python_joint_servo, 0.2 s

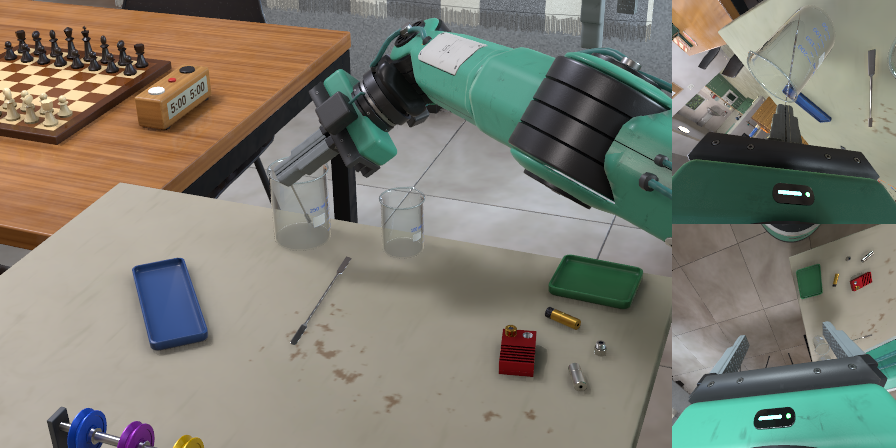R joints 132 33 -106 92 125 -97 57, 551 -154 275, 0 0 -100, 0 100 0, 110. L joints 108 -5 -122 52 70 -73 130, 856 26 112, 69 40 -60, -72 51 -48, 0. Torso joints 461. Camera 243 911 651, 46 -74 -49, -86 -50 -5
right.servo_j([2.301, 0.572, -1.842, 1.610, 2.176, -1.696, 0.993])
right.gripper.move(0.110)
left.servo_j([1.883, -0.083, -2.126, 0.909, 1.226, -1.267, 2.274])
left.gripper.move(0.000)
torso.move(0.461)

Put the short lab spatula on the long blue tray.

left.servo_j([1.891, -0.078, -2.120, 0.912, 1.230, -1.271, 2.265])
